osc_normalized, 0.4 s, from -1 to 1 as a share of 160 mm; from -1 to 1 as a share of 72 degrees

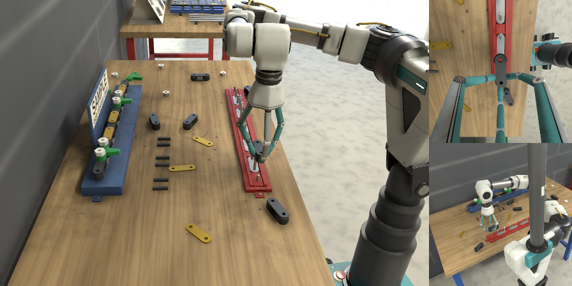R 438 -18 101, 0 -1 -100, -81 59 0, 22, tips 0 -16 198, 15 9 199, -16 10 199. Base. Camera 713 795 666, -16 -83 -53, -98 17 3

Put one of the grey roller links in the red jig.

[-0.001, -0.023, -0.038, -0.020, 0.009, -0.020, 0.91, 0.000, 0.000, 0.000, -0.012, 0.009, -0.006, 0.000, 0.000, 0.000, 0.000, 0.000, 0.000]
